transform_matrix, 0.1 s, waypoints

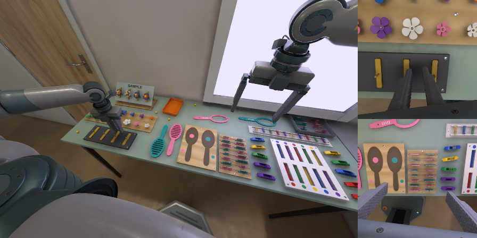R 511 -108 296, 0 0 -100, 0 -100 0, 128. L 385 498 54, 1 0 -100, 31 -95 1, 22. Base. Camera 128 30 597, 63 25 -74, 36 -93 0
right matrix: 1.000 -0.001 -0.001 0.511 -0.001 -1.000 -0.001 -0.108 -0.001 0.001 -1.000 0.296; gripper: 0.128
left matrix: 0.950 0.312 0.006 0.385 0.312 -0.950 -0.005 0.498 0.005 0.006 -1.000 0.054; gripper: 0.022
base: 0.000 0.000 0.000

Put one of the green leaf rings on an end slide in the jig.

right matrix: 1.000 -0.001 0.000 0.511 -0.001 -1.000 -0.001 -0.109 0.000 0.001 -1.000 0.295
left matrix: 0.819 0.574 0.002 0.397 0.574 -0.819 0.004 0.557 0.004 -0.002 -1.000 0.055
